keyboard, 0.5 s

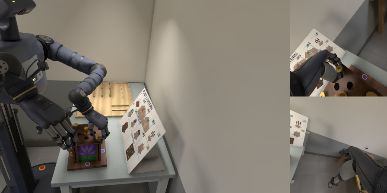R -211 400 416, 0 100 0, 96 0 -27, 96, tips 15 -12 123, 21 106 124, 4 106 125, -13 107 122, -28 104 102. L -154 646 685, 0 100 0, -97 0 24, 20, tips 16 -29 124, 23 -64 124, 6 -64 125, -10 -40 65, -21 -39 59. Base. Camera 817, 6 50 86, 99 -11 0

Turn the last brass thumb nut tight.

L> a1 f1 e51 x17 thumb -1 -6 -2 index -1 4 -1 middle 0 3 -1 ring 0 0 -4 little 0 0 -3
